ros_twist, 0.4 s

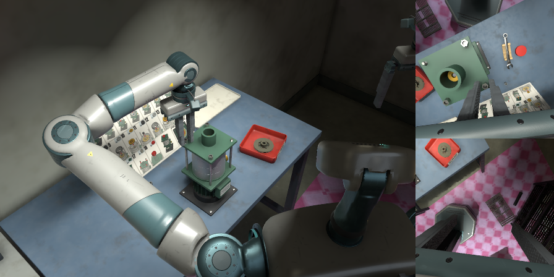R 455 -345 419, 1 0 -100, 0 -100 0, 128. L 539 265 269, 0 0 -100, -42 91 0, 21. Base. Camera -313 318 1088, 71 -10 -69, -14 -99 0

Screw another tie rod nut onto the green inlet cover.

right_twist: {linear: {x: 0.000, y: 0.000, z: 0.000}, angular: {x: 0.00, y: 0.00, z: 0.00}}
right_gripper: {position: 0.128}
left_twist: {linear: {x: 0.001, y: 0.000, z: 0.000}, angular: {x: -0.01, y: 0.01, z: 2.13}}
left_gripper: {position: 0.021}
cmd_vel: {linear: {x: 0.000, y: 0.000}, angular: {z: 0.000}}
